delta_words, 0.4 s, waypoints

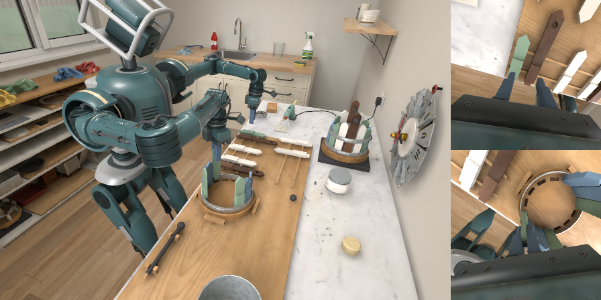R -24 487 746, 0 100 0, 50 0 -87, 7. L 139 523 1137, -5 100 -3, -25 -4 -97, 43. Base. Camera 1501, 1 53 85, 100 -2 0

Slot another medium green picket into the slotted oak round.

R down 1 tipaway 0 close 7 L right 1 down 60 away 22 tipaway 2 cw 6 tipright 3 B500500500
